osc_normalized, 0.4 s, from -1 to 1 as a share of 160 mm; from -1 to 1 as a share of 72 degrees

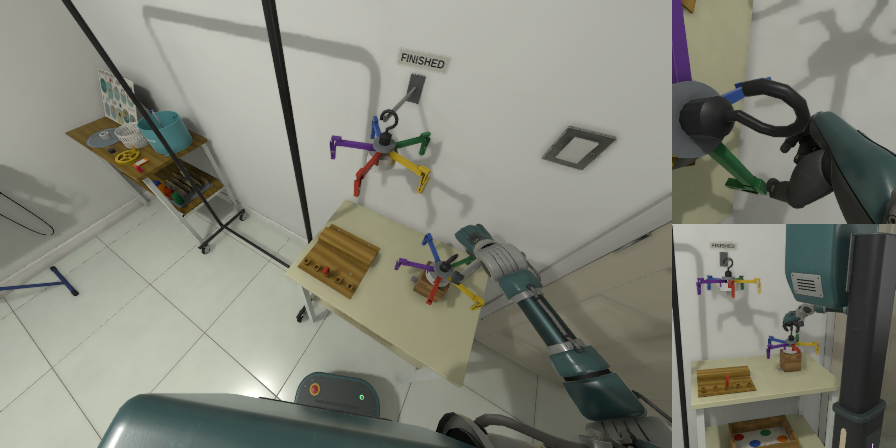R 559 -370 164, 32 -49 -81, 87 49 5, 23, tips 15 20 125, 15 73 126, 6 43 74, -10 40 66, -22 39 59. Base. Camera 126 5 788, 60 8 -80, 13 -99 0

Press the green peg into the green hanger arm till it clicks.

[0.008, -0.013, -0.058, 0.000, 0.000, 0.000, 0.52, 0.000, 0.000, 0.000, 0.000, 0.000, 0.000, 0.000, 0.000, 0.000, 0.000, 0.000, 0.000, 0.000, 0.000, 0.000, 0.000, 0.000, 0.000]
